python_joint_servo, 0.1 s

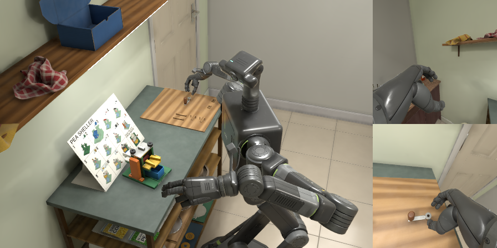R joints 122 130 -113 65 89 -46 3, 98 -813 71, 29 15 -95, 45 -89 -1, 36, tips 15 22 124, 23 73 126, 6 72 125, -10 40 66, -21 39 59. L joints 83 118 -48 122 -70 41 -141, 333 418 509, 61 -45 -66, -80 -35 -50, 61, tips 15 -8 124, 24 -85 125, 6 -85 125, -10 -40 66, -21 -39 59. Torso joints 367. Base. Camera 406 1268 1382, -11 -80 -59, -99 16 -3
right.servo_j([2.125, 2.263, -1.971, 1.139, 1.547, -0.811, 0.048])
right.gripper.move(0.036)
right.move_thumb(0.015, 0.022, 0.124)
right.move_index(0.023, 0.073, 0.126)
right.move_middle(0.006, 0.072, 0.125)
right.move_ring(-0.010, 0.040, 0.066)
right.move_little(-0.021, 0.039, 0.059)
left.servo_j([1.452, 2.059, -0.836, 2.138, -1.221, 0.710, -2.453])
left.gripper.move(0.061)
left.move_thumb(0.015, -0.008, 0.124)
left.move_index(0.024, -0.085, 0.125)
left.move_middle(0.006, -0.085, 0.125)
left.move_ring(-0.010, -0.040, 0.066)
left.move_little(-0.021, -0.039, 0.059)
torso.move(0.367)
base.move(0.000, 0.000, 0.000)

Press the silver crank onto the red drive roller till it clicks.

right.servo_j([2.173, 2.263, -2.018, 1.106, 1.556, -0.786, 0.018])
right.move_thumb(0.015, 0.021, 0.124)
right.move_middle(0.006, 0.073, 0.125)
right.move_little(-0.021, 0.039, 0.060)
left.gripper.move(0.062)
left.move_little(-0.021, -0.039, 0.060)
